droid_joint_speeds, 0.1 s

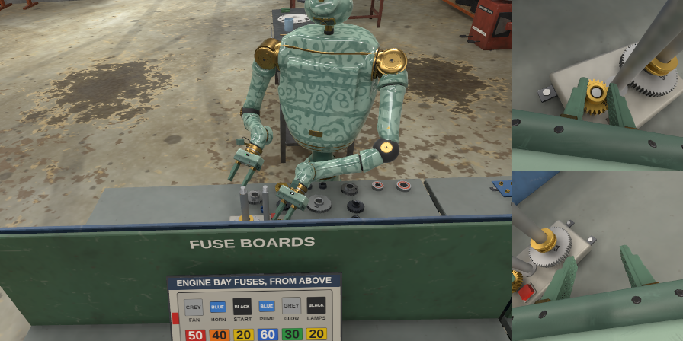R joints -3 23 -28 122 -1 -81 -103, 432 -229 126, 79 -19 -58, -25 -97 -2, 60. L joints 46 13 -87 81 5 -61 -81, 520 -20 62, 78 -25 -57, -29 -96 2, 27. Torso joints 455. Base. Camera 1419 330 1018, -72 -35 -60, -40 92 -5

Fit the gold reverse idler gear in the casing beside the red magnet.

[0.00, 0.00, 0.00, 0.00, 0.00, 0.00, 0.00, 0.46, 0.00, 0.00, 0.00, 0.00, 0.00, 0.00, 0.00, 0.57, 0.000, 0.000, 0.000, 0.00]
